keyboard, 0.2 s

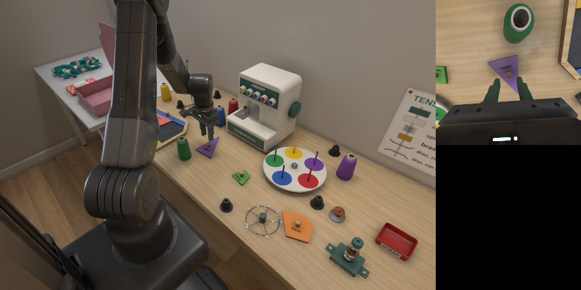R -76 635 790, 0 100 0, -65 0 76, 36. Base. Camera 709, -3 66 75, 100 5 0

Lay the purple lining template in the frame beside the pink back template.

> f4 s1
